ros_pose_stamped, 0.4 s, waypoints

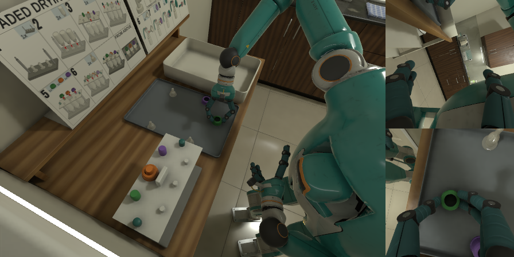R 306 -341 29, 10 39 -92, 97 -26 0, 31, tips 0 -25 145, 12 22 146, -12 25 146. L 159 -140 45, -31 -94 -12, -40 1 92, 126, tips 0 75 145, 12 -74 147, -12 -74 147. Base. Camera 472 116 630, -8 -56 -82, -100 8 4
right_pose: {position: {x: 0.3062, y: -0.3412, z: 0.0287}, orientation: {x: -0.777, y: -0.596, z: -0.161, w: 0.126}}
right_gripper: {position: 0.0314}
right_thumb: {thumb_x: 0.0000, thumb_y: -0.0248, thumb_z: 0.1453}
right_index: {index_x: 0.0115, index_y: 0.0224, index_z: 0.1465}
right_middle: {middle_x: -0.0115, middle_y: 0.0249, middle_z: 0.1464}
left_pose: {position: {x: 0.1589, y: -0.1398, z: 0.0451}, orientation: {x: 0.703, y: -0.259, z: 0.024, w: 0.662}}
left_gripper: {position: 0.1261}
left_thumb: {thumb_x: 0.0000, thumb_y: 0.0751, thumb_z: 0.1454}
left_index: {index_x: 0.0115, index_y: -0.0741, index_z: 0.1465}
left_middle: {middle_x: -0.0115, middle_y: -0.0741, middle_z: 0.1465}
base: {forward: 0.0000, left: 0.0000, turn_left: 0.000}

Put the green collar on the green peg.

right_pose: {position: {x: 0.3223, y: -0.3219, z: 0.1032}, orientation: {x: -0.779, y: -0.593, z: -0.161, w: 0.125}}
right_gripper: {position: 0.0167}
right_thumb: {thumb_x: 0.0000, thumb_y: -0.0202, thumb_z: 0.1437}
right_index: {index_x: 0.0115, index_y: 0.0193, index_z: 0.1459}
right_middle: {middle_x: -0.0115, middle_y: 0.0206, middle_z: 0.1457}
